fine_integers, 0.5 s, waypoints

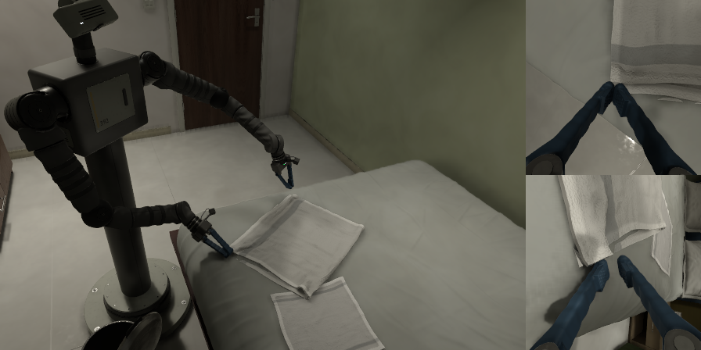R 521 69 603, 85 7 -52, 52 -9 85, 14. L 568 558 649, 34 16 -93, -20 -95 -24, 0. Camera 1096 -800 1717, -37 73 -57, 88 47 4
52057,6923,60328,16686,15878,10074,1409,56753,55840,64937,-28773,3559,-4721,0

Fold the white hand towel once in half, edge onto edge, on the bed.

49643,4589,66212,18153,16925,9109,1408,56756,55834,64939,-28770,3555,-4715,35
